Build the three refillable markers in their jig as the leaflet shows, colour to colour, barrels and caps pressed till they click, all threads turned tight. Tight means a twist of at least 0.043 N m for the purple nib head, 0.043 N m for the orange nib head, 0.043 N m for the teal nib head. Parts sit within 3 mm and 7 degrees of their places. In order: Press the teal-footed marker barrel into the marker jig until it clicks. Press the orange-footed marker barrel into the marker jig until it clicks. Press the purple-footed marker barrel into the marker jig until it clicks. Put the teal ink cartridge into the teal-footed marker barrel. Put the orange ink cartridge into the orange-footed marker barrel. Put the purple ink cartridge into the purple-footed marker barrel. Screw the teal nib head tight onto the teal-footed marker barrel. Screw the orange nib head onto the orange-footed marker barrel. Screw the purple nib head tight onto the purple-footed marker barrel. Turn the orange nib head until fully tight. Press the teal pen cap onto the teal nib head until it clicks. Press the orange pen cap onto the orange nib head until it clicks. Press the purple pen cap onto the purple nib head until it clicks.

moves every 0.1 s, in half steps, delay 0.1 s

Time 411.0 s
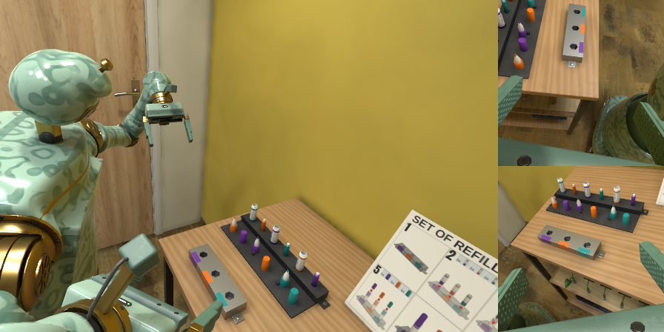C527 R493580315533553578593497463110e450615248 L456588450538564433412503453110e397612506

hold
R499496499 L499496499
R497490500e499490499 L497490500e486482503
R497480500e494480497 L497480500e475464503
R496472499e492470497 L496472499e472454503
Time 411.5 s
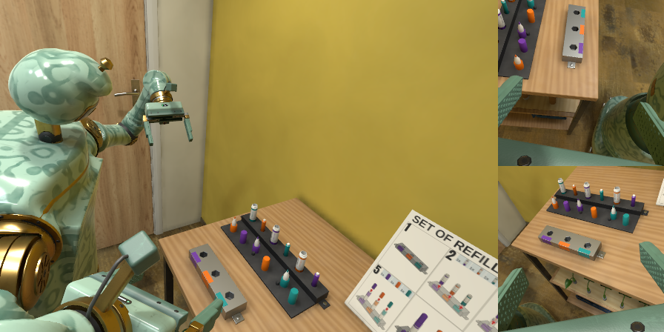C527 R493578315533553578593497463110e450613247 L456586450538564433412503452110e395608507

R496464499e490462496 L496464499e473448501
R499458499501500499500e490454496 L499456499e473438501
R500448500e490446493 L499450499501500499500e476432501
R499442499e494440492 L499444499e480428503
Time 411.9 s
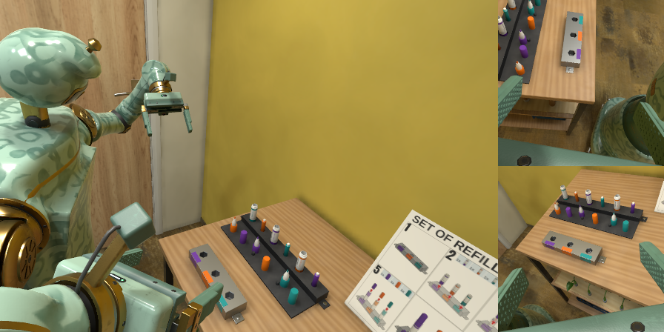C527 R492570314533552579593497463110e448606247 L456579450538564433412503453110e391599507

R499448499e493444493 L500448500e482436501
R500456500e492452494 L500456500e484444499
R499460501e492454497 L500458500e486450497
R499458501e490452496 L500456500e486448497
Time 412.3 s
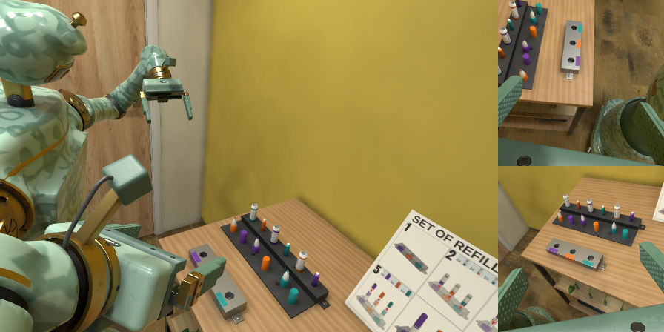C527 R492560314533552579593497463110e447594245 L455568450538564434412504452110e387585507

R499456499e490450496 L500456500e486446497
R499454499e493448496 L497454500e489446497
R500454500e493448496 L499452499e492448497
R500456500e493450496 L500456500e492450497
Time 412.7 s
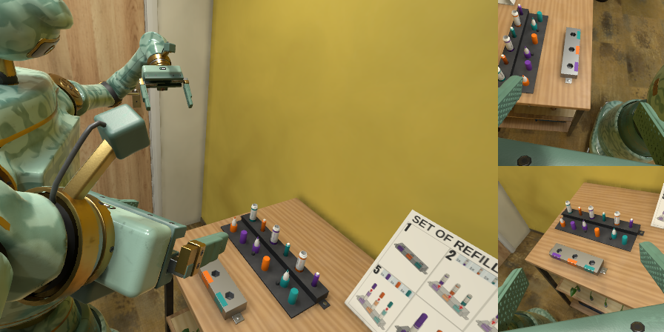C527 R492549314533552579593497463110e444581244 L455557450539564434412504452110e384571506

R500460500e493454496 L500460500e492454497
R500460500e493456496 L500460500e493456499
R500460500e494456497 L500460500e494456497
R500460500e494454497 L500460500e494456497
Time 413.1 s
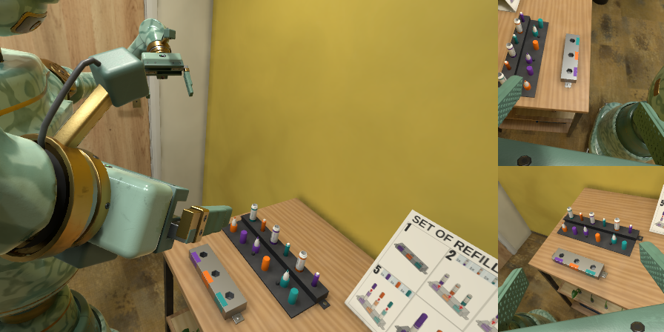C527 R492541314533552579593497463110e443571243 L455549450539564434412504452110e383561506

R499460499e494456497 L500460500e494456497
R499460499e494456497 L500460500e494458497
R500460500e494456497 L500462500e494458497
R500460500e494454497 L500460500e497458497
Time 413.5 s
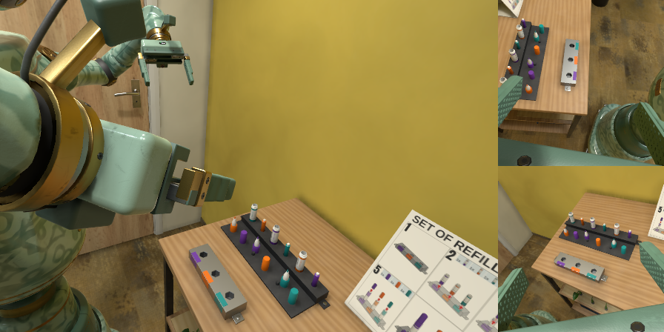C527 R492533314533552578593497463110e441562243 L456541450539564434412504452110e382552505

R500460500e494456497 L500460500e497458497
R500460500e496454499 L500460500e497456497
R500460500e496454499 L500460500e496456499
R500460500e496456499 L500460500e497456497
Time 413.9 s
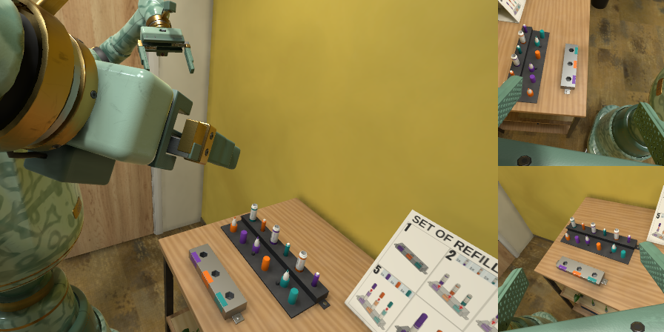C527 R492524314533553578593497463110e440553242 L456533450539564434412504452110e381543505

R500458500e496454499 L500460500499502501500e497456497
R500456500500500500500e496452499 L500456500e497452497
R500454500e497448497 L500454500e496450499
R500458500e497452497 L500458500e496454499
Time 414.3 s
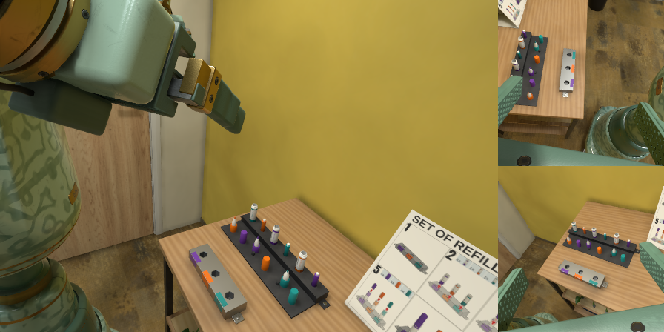C527 R492516314533553578593497463110e440545242 L456525450538564433412503453110e381535505

R500464500e496458499 L500462500e496458499
R500468500e494464500 L500466500e493458499
R500474500e496470501 L500474500e490462499
R500484500e499480501 L500484500e492474500
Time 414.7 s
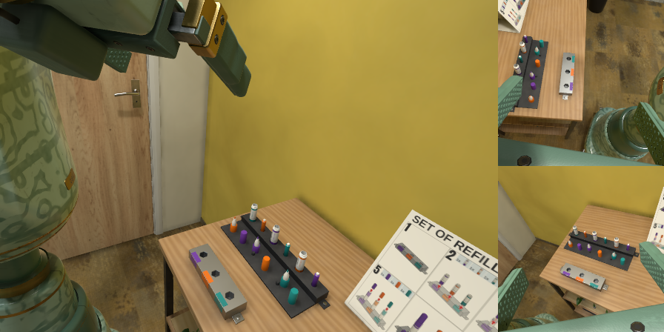C527 R493508314533553578593497463110e438535241 L456517450538564433412503453110e380524504

R500492500e500490500 Le493488499
Re501496501
R500498500500500500500
hold
